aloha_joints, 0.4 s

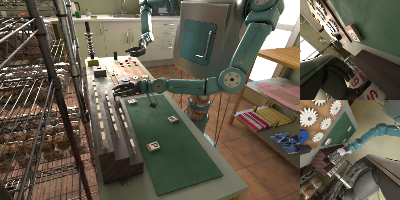R joints 65 91 -123 132 -105 -41 61, 356 -273 206, 100 2 -8, -3 100 -8, 35, tips 15 21 125, 21 71 125, 4 72 126. L joints 36 12 -64 76 15 -5 -75, 543 -77 93, 95 -26 -15, 28 94 18, 29, tips 15 -23 124, 21 -67 125, 4 -66 125. Torso joints 352. Base. Camera 814 591 501, -49 -69 -53, -83 56 3
[0.625, 0.217, -1.117, 1.334, 0.267, -0.090, -1.312, 0.30, 0.015, -0.023, 0.124, 0.021, -0.067, 0.125, 0.004, -0.066, 0.125, 1.134, 1.587, -2.142, 2.308, -1.827, -0.718, 1.073, 0.37, 0.015, 0.021, 0.125, 0.021, 0.071, 0.125, 0.004, 0.072, 0.126, 0.352, 0.000, 0.000, 0.000]

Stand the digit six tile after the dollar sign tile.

[0.568, 0.184, -1.069, 1.254, 0.222, 0.066, -1.348, 0.15, 0.016, -0.027, 0.123, 0.021, -0.065, 0.125, 0.004, -0.065, 0.125, 1.134, 1.587, -2.142, 2.307, -1.828, -0.718, 1.074, 0.37, 0.015, 0.022, 0.125, 0.021, 0.071, 0.125, 0.004, 0.072, 0.126, 0.352, 0.000, 0.000, 0.000]
